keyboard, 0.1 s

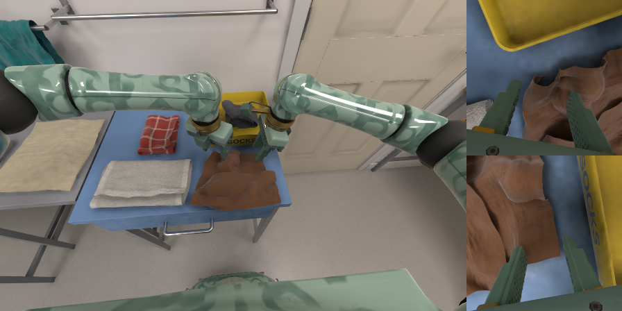R 77 436 322, -27 96 -2, -9 -1 100, 40. L -55 424 315, 5 100 9, 89 0 -45, 50. Base. Head -5 55. Camera 1282, 0 82 57, 100 0 0

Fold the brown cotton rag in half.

R> a1 f1 L> a2 f1 w1 x6
